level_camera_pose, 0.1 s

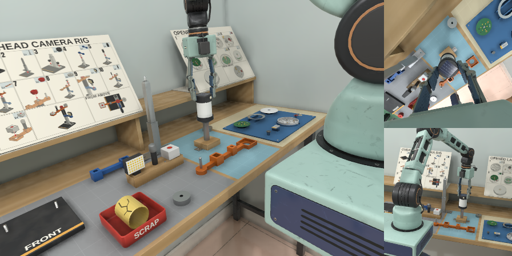R 21 179 825, 0 100 0, 95 0 32, 57. Base. Camera 1227, -3 35 94, 100 9 0
R505545456500600500595500532057 B500500500

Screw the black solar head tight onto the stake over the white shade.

R505545456500600500594500533069
